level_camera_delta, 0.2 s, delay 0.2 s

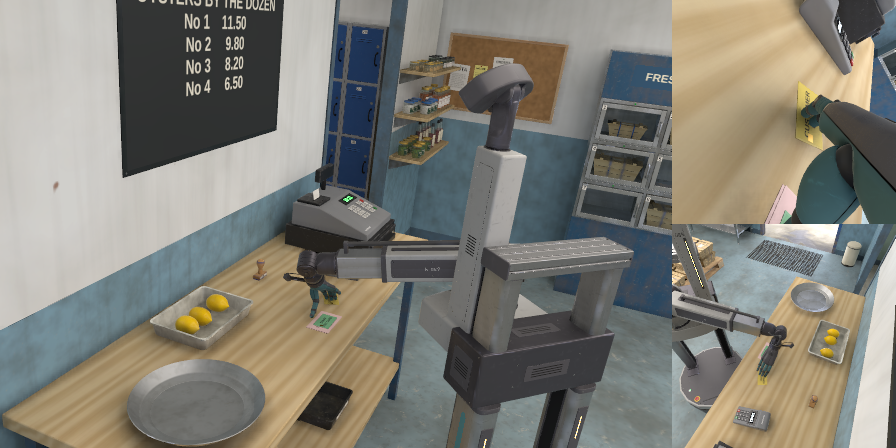R 39 995 1804, 17 97 -17, 34 10 93, 93, tips 14 -36 105, 21 131 98, 4 132 102, -12 132 100, -32 124 76. Camera 1895, 3 35 94, 100 -9 0

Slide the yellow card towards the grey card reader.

R533501523499510499500t500500500i500500501m500499502r500500499l500500500
